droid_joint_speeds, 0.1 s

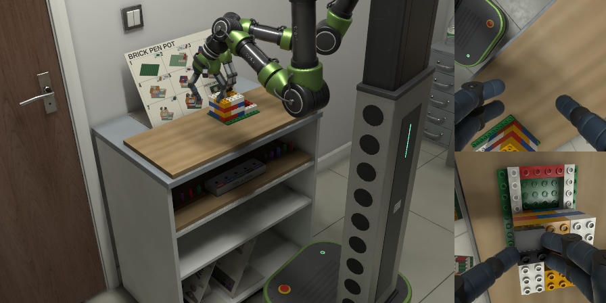R joints -25 17 83 -16 -74 -146, 558 -18 132, -16 3 -99, -98 13 17, 21, tips 0 -19 143, 12 19 146, -12 21 146. L joints -9 -13 128 -26 -84 -141, 416 219 206, 0 0 -100, 82 57 0, 49, tips 0 34 145, 12 -32 146, -12 -32 146. Torso joints 772. Base. Camera -683 1331 930, 58 -63 -51, -75 -66 -3

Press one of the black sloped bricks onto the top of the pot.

[0.00, 0.00, -0.03, 0.00, 0.03, 0.01, 0.97, 0.000, 0.000, 0.000, 0.000, 0.000, 0.000, 0.000, 0.000, 0.000, 0.00, 0.01, -0.01, 0.00, 0.00, 0.00, 0.61, 0.000, 0.000, 0.000, 0.000, 0.000, 0.000, 0.000, 0.000, 0.000, 0.000, 0.000, 0.000, 0.00]
